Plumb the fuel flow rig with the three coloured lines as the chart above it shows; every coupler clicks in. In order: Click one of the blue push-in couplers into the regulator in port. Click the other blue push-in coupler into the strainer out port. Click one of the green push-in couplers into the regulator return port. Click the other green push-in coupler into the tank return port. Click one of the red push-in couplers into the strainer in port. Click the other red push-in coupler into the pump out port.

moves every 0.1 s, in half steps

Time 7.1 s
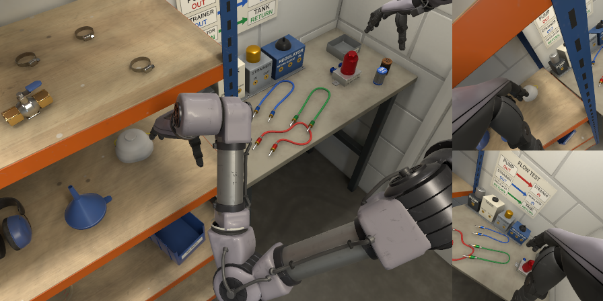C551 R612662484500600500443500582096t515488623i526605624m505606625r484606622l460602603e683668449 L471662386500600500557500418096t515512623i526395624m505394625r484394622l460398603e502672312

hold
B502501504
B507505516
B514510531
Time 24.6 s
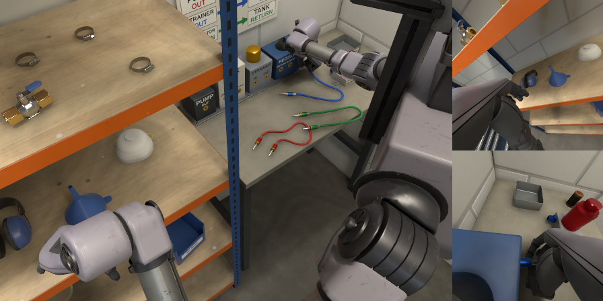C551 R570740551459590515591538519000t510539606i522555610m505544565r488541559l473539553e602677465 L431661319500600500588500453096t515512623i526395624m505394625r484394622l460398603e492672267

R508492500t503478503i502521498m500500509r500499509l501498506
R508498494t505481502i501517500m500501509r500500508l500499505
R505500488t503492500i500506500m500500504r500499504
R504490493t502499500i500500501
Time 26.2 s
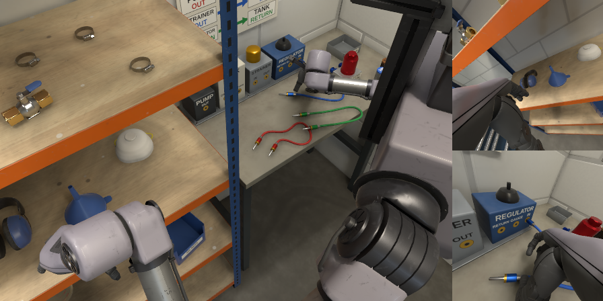C551 R562737519467594506547511588023t516520609i523572610m505543575r489540566l473537559e634684447 L431662319500600500588500453096t515512623i526395624m505394625r484394622l460398603e492672267

R493530481508476500500
R498514496
hold
hold
hold
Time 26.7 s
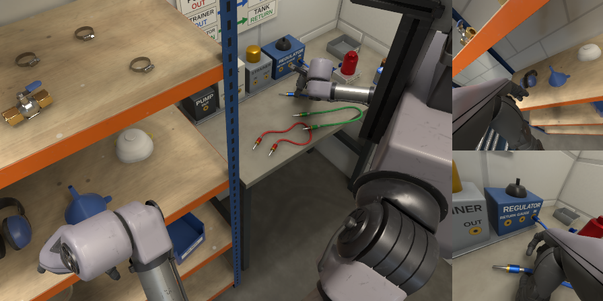C551 R561741517467594506537508593023t516520609i523572610m505543575r489540566l473537559e635686443 L431662319500600500588500453096t515512623i526395624m505394625r484394622l460398603e492672267

R497512503499500501500t500503500i500496500
R495524506t500504500i500495500
R493530505t500504500i500494500
R496530504i500494500
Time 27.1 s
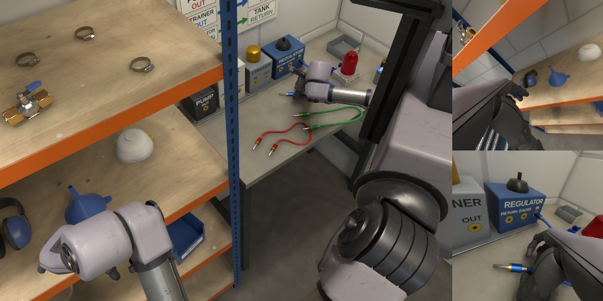C551 R560745518466594505537509593017t516524609i523568610m505543575r489540566l473537559e632688442 L431662319500600500588500453096t515512623i526395624m505394625r484394622l460398603e492672267

R499526501t500502500i500494500
R500518500i500494500
R500510500t500502500i500494500
R501506501t500503500i500494500
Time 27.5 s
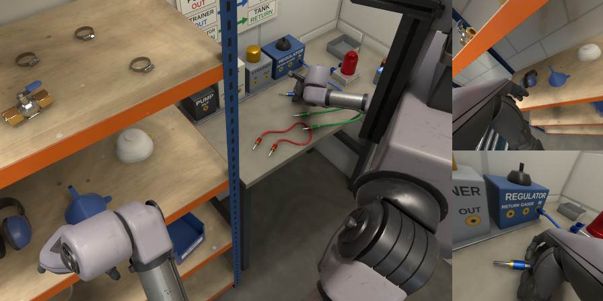C551 R559749518466594505537508593011t516526609i522560610m505543575r489540566l473537559e630690440 L431662319500600500588500453096t515512623i526395624m505394625r484394622l460398603e492672267

Rt500504500i500495500
Rt500505500i500495500
Ri500495500
Rt499504500i499495500
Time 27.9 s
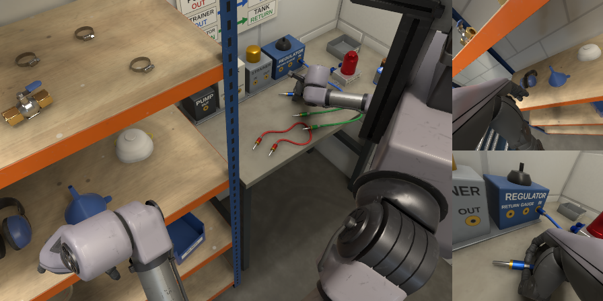C551 R559749518466594505537508593003t516531608i521554609m505543575r489540566l473537559e630690440 L431662319500600500588500453096t515512623i526395624m505394625r484394622l460398603e492672267

Rt499504500i500500501
R501504499t500507497i499494496m500500498r500500499l500500499
R501494499t501514494i499488492m500500497r500500497l500500498
R501480499497502500500t502519491i499483488m500500497l500500497
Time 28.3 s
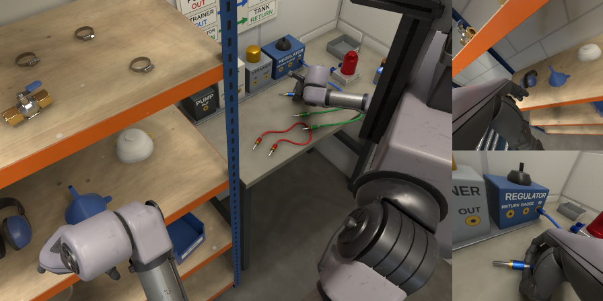C551 R559749518466594505537509593000t516533608i521552609m505543573r489540565l473537559e630690440 L431662319500600500588500453096t515512623i526395624m505394625r484394622l460398603e492672267

R499456499494510500500t502517493i499485490m500500497r500500497
R493438496493520499500t501511496i499489494m500500497r500500497l500500498
R484434491489534501500t501509497i499491495m500500497r500500497l500500498
R475438486485546502500t502511495i499488493m500500497r500500497l500500498
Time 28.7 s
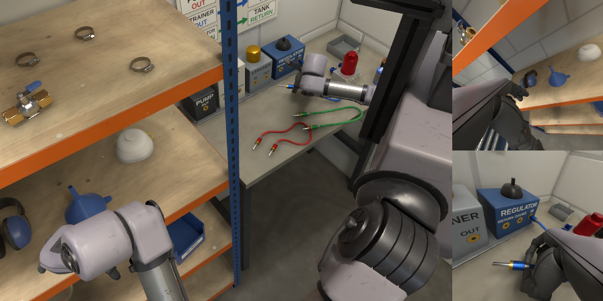C551 R558737517466594505551514585000t515533608i521552610m505543569r489540561l473537556e629688445 L431662319500600500588500453096t515512623i526395624m505394625r484394622l460398603e492672267

R469452483482552502500t502514493i499486491m500500497r500500497l500500498
R466470481482552505500t502516493i499485490m500500497l500501498
R466488478482552508500t503517491i499483488m500500497r500501497l500501498
R468502479482552508500t503519490i499482487m500500497l500501498
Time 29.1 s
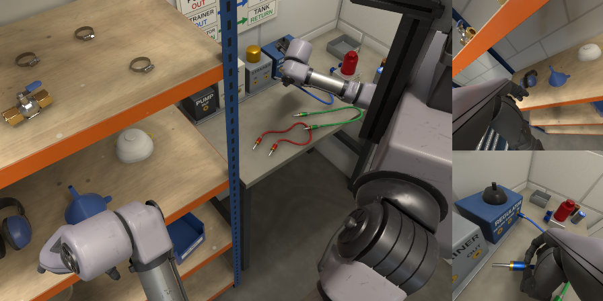C551 R551730513464593506578526557000t515534608i521552610m505544565r488541558l473538553e613692445 L431662319500600500588500453096t515512623i526395624m505394625r484394622l460398603e492672267

R474516484485548508500t503517492i499484489m500501498
R482528490486544509500t503515493i499485490m500501498r500501499l500501499
R493528493492530506500t502510496i499490494l500501499
R499520499495516503500t502509496m500501499r500501499
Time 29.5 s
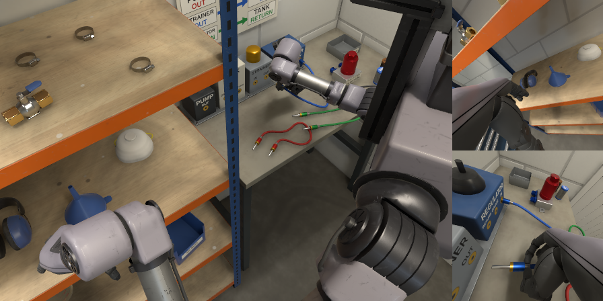C551 R547735511461592509589536527000t514534608i521552610m505545563r488542556l472539551e603693445 L431662319500600500588500453096t515512623i526395624m505394625r484394622l460398603e492672267

R500512500i499490494r500501499l500501499
R499504501500502500500
hold
hold
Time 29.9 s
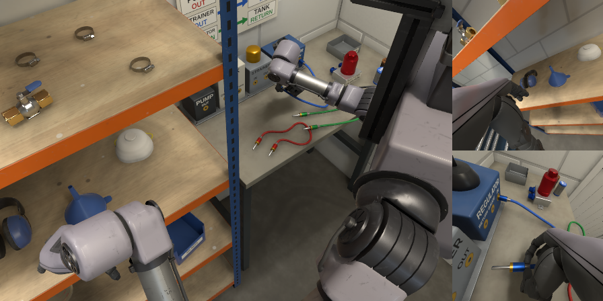C551 R547736511461591510590536524000t514533608i521552610m505545562r488543555l472540551e602693444 L431662319500600500588500453096t515512623i526395624m505394625r484394622l460398603e492672267

hold
R499502504501504501500
R493504510501508501500
R488506516501514501500
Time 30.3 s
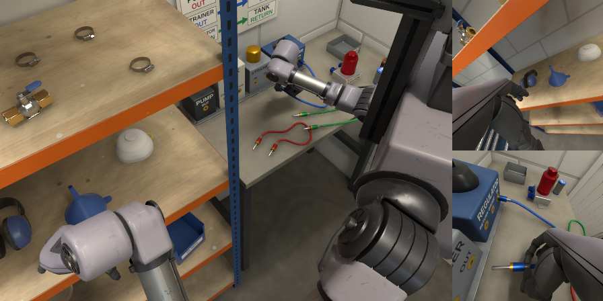C551 R546737512460591512591537520000t514533608i521552610m505545562r488543555l472540550e601693445 L431662319500600500588500453096t515512623i526395624m505394625r484394622l460398603e492672267

R486508522504516501500
R484506524504512501500
R486504522501506501500
R488500519500504500500
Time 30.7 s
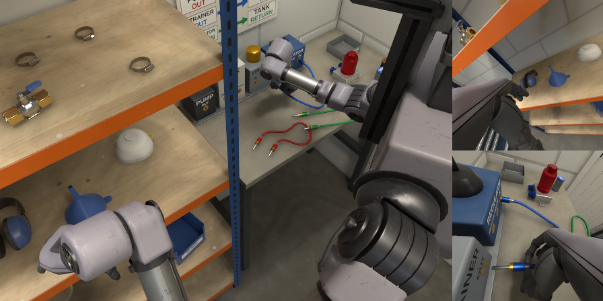C551 R543738517461590517592537514000t514533608i521552610m505545562r488543555l472540550e595692446 L431662319500600500588500453096t515512623i526395624m505394625r484394622l460398603e492672267

R489500515
R489500512
R489500512
R491502513
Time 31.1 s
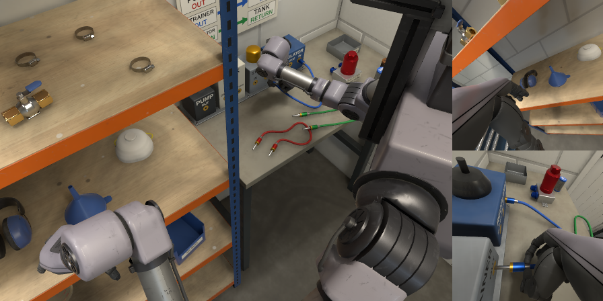C551 R540738520461591517592537513000t514533608i521552610m505545562r488543555l472540550e590691447 L431662319500600500588500453096t515512623i526395624m505394625r484394622l460398603e492672267

R488500516
R487496518
R483492522t503511496r500500501
R480490528t504512495i499488492
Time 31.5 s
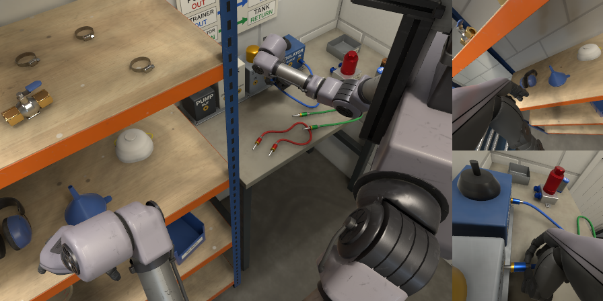C551 R538738523461591516592537513000t512534608i521552610m505545562r488543556l472540550e586689449 L431662319500600500588500453096t515512623i526395624m505394625r484394622l460398603e492672267

R480490525t504514494i499486491
R479486524t506514493i499484489
R476484527t506515493i498483488
R477488525t506517491i498481486
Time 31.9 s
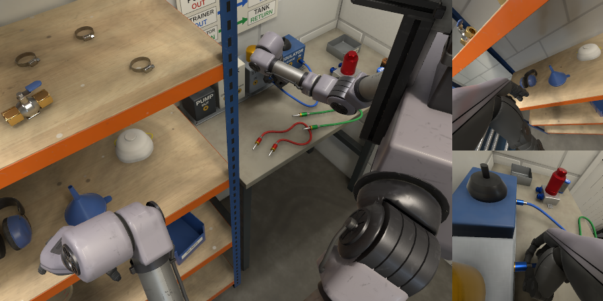C551 R536738526462591516592537512000t512536607i521553611m505545562r488543556l472540550e582687451 L431662319500600500588500453096t515512623i526395624m505394625r484394622l460398603e492672267

R483488519
R483486519
hold
R491492513
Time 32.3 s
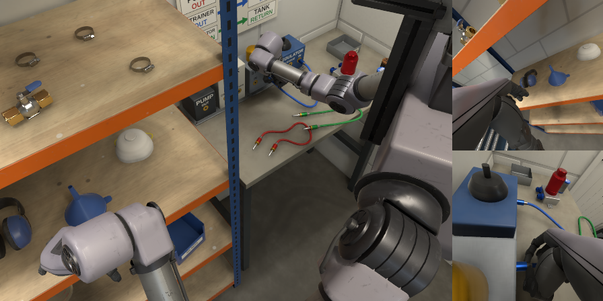C551 R536738526462591516592536512000t511537607i521553611m505545562r488543556l472540550e581686451 L431662318500600500588500453096t515512623i526395624m505394625r484394622l460398603e492672267

R497498506
R501500501
R503502497
hold
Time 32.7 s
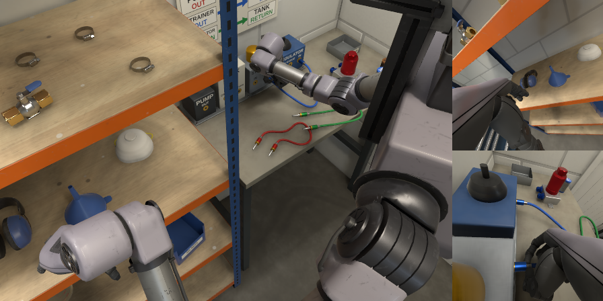C551 R537738526461590517592537513000t512536607i521552610m505545562r488543556l472540550e583687450 L431662319500600500588500453096t515512623i526395624m505394625r484394622l460398603e492672267

R501502499
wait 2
R503502497t506514493i499484488m500500501l500500501
Rt505503498i500498495m500499505r500498504l500499504
R504502496t503490502i501514499m500499507r500498507l501498507
R504500496t503486501i502520499m500497509r500499507l500499506
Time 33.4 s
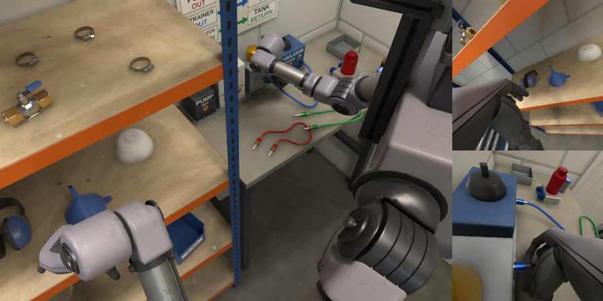C551 R537738525461591517592537513001t514533607i522555608m505544567r488541560l473539554e584688450 L431662319500600500588500453096t515512623i526395624m505394625r484394622l460398603e492672267

R504490498t502485502i502520501m500499508r500499506l500499505
R500476500500498500500t501491500i501509501m500500505r500499504
R503464497501490499500t500497500
R510456492503480497500t500500499i500499500
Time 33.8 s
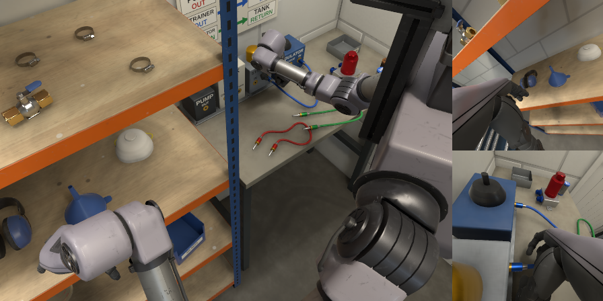C551 R537733525461591516592537516024t516519609i523573610m505543574r489540566l473538559e586688450 L431662319500600500588500453096t515512623i526395624m505394625r484394622l460398603e492672267

R523464478505464491500t500501500
R536478463508452491500
R554490446511444491500
R563498439511444491500
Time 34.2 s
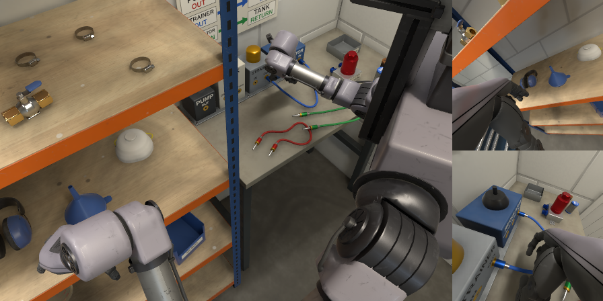C551 R545728517463592509583529548023t516520609i523572610m505543574r489540566l473538559e603692447 L431662319500600500588500453096t515512623i526395624m505394625r484394622l460398603e492672266

R566500433512444492500
R566504430514444494500
R566514430512444495500
R563526433511444497500
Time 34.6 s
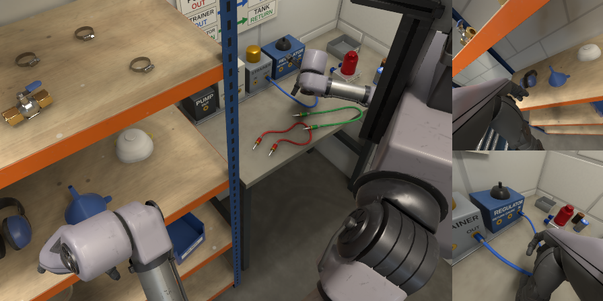C551 R558729503466594504561519577023t516520609i523572610m505543574r489540566l473538559e635687441 L431662319500600500588500453096t515512623i526395624m505394625r484394622l460398603e492672266

R555542442511444499500
R542554457511448502500
R525546472510462501500
R515530486507478501500
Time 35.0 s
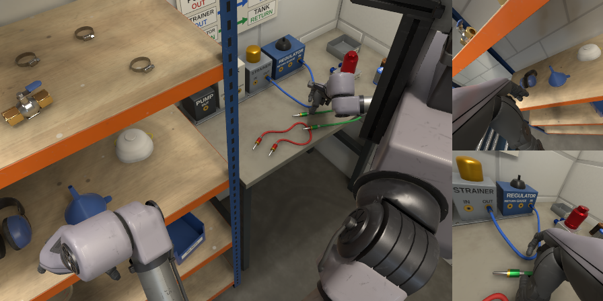C551 R569739491466594499523510597023t516520609i523572610m505543574r489540566l473538559e654677435 L431662319500600500588500453096t515512623i526395624m505394625r484394622l460398603e492672266

R504516496503488503500
hold
hold
hold
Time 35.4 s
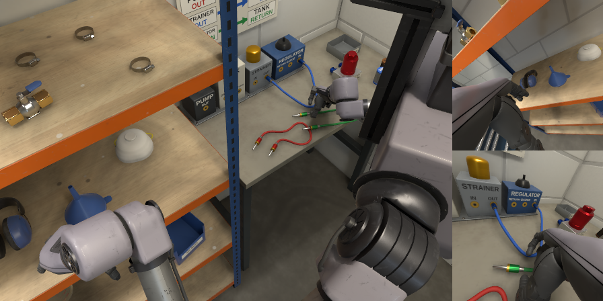C551 R570741490465594498518508598023t516520609i523572610m505543574r489540566l473538559e656676434 L431662319500600500588500453096t515512623i526395624m505394625r484394622l460398603e492672267

hold
R496512504499502499500t500501500i500498500
R493524507499504499500t500505500i500495500
R493530505
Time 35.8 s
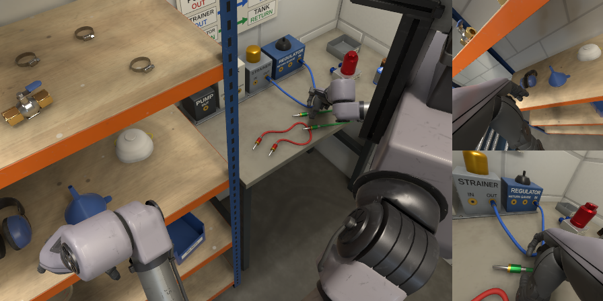C551 R569744491466594498520509598018t516523609i523569610m505543574r489540566l473538559e654679432 L431662319500600500588500453096t515512623i526395624m505394625r484394622l460398603e492672267

R495528503500502500500i500495500
R497522503i500495500
R499516501t500501500i500495500
R500512500t500502500i500495500
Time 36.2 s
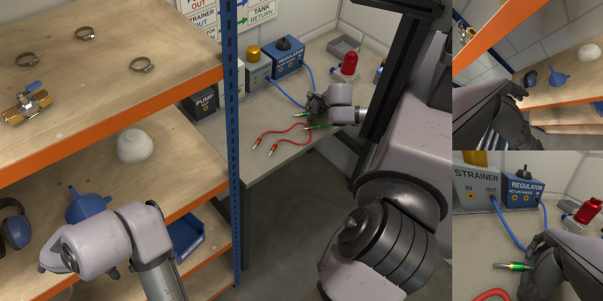C551 R568748492466594499520509598013t516526609i522564610m505543574r489540566l473538559e650684428 L431662319500600500588500453096t515512623i526395624m505394625r484394622l460398603e492672267

Rt500503500i500495500
R501508496t500504500i500495500
Rt500504500i500500499
Rt500504500i500500499
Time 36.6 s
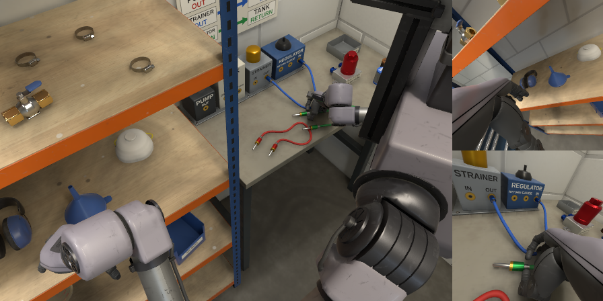C551 R568748492466594499520508598009t516530609i522563610m505543574r489540566l473538559e650684428 L431662319500600500588500453096t515512623i526395624m505394625r484394622l460398603e492672267

Rt500503500
Rt500503500i500501501
R501506496t500503500
R501496496t500503499
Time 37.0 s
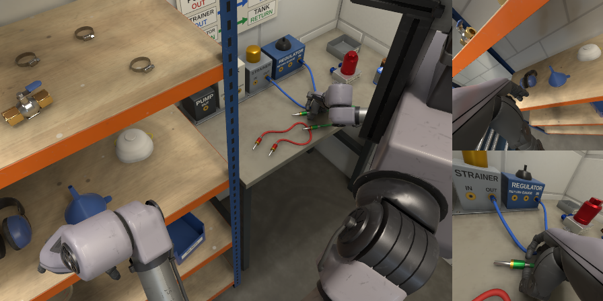C551 R568748492466594499520508598005t516534609i522564610m505543574r489540566l473538559e650684428 L431662319500600500588500453096t515512623i526395624m505394625r484394622l460398603e492672267

R500482497497502500500t500503499
R500460503496510499500t500503500
R498440511493520499500
R494434527490534499500
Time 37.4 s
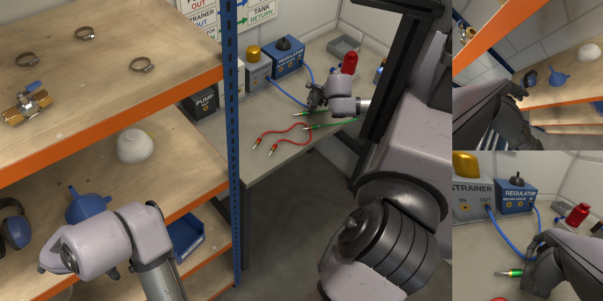C551 R568738493466594499531512594002t516537609i522564610m505543574r489540566l473538559e652680434 L431662319500600500588500453096t515512623i526395624m505394625r484394622l460398603e492672267

R492440539487546499500t500502500
R489454552484550499500t500502500
R486470563484552499500t500502500
R485486570485552502500t500502500
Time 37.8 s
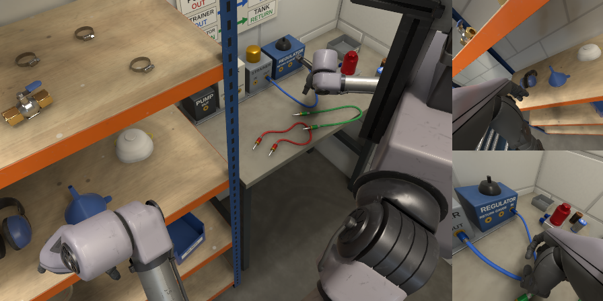C551 R566730505466594502563522574000t516539609i522564610m505543574r489540566l473538559e642678447 L431662319500600500588500453096t515512623i526395624m505394625r484394622l460398603e492672267

R484496569486552504500t500503500
R486500563488550505500
R489504554486550506500t500503500
R491518543488550508500t500500499i500497499
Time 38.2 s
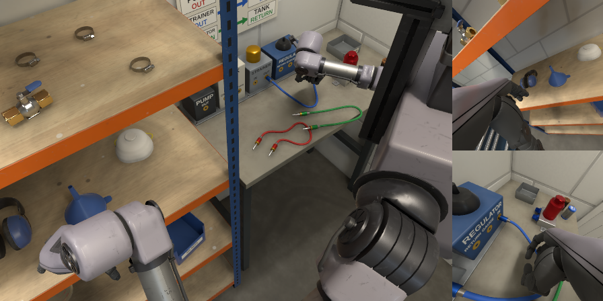C551 R563730517463593505583531547000t516541609i522564610m505543574r489540566l473538559e627682454 L431662319500600500588500453096t515512623i526395624m505394625r484394622l460398603e492672267

R493528529490544508500t500505496i499491496m500500498r500500498l500500499
R498528511493530505500t500501500i500497500m500500499r500500499l500499500
R500522503497516503500i500496501m500500501r500500501
R500512500500506500500i500497502m500500501r500500501l500500501
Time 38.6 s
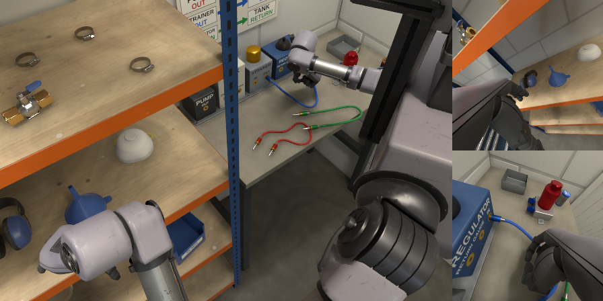C551 R562736521460591509590537524000t516543608i522558610m505543574r489540566l473537559e618684454 L431662319500600500588500453096t515512623i526395624m505394625r484394622l460398603e492672267

Ri500495500
Ri500495500
Ri500495500
hold
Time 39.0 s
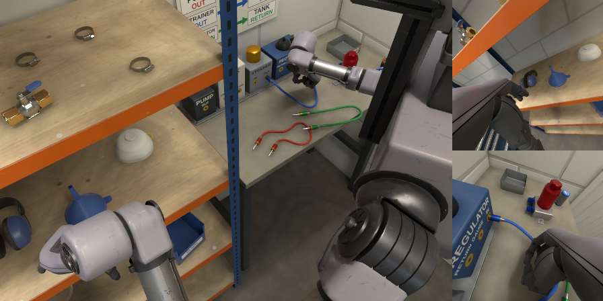C551 R562736521461592509590536523000t516542609i521553610m505543574r489540566l473538560e618685454 L431662319500600500588500453096t515512623i526395624m505394625r484394622l460398603e492672267

Rt501508495i500493495m500500498r500500498l500500498
R501498499500498500500t501507496i500495496m500500497r500500497
R503494494501492499500t501502498i500499498m500500498r500500498
R503490484505482497500t501492500i501506500m500500501r500500501l500500501
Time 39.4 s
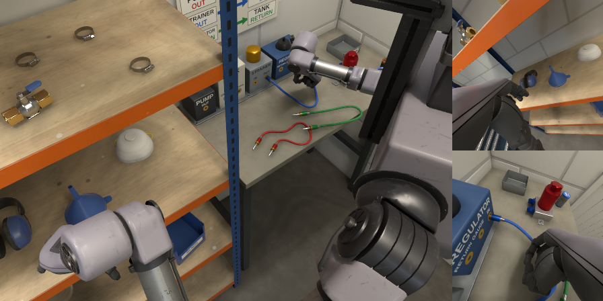C551 R563735520461592508589535528000t515543608i521553609m505543572r489540564l473538558e619684454 L431662319500600500588500453096t515512623i526395624m505394625r484394622l460398603e492672267

R508488467508468494500t500486502i501511501m500500502r500500502
R513490453510458492500t500488501m500500502r500500502
R515494441511452494500
R515498433512450495500
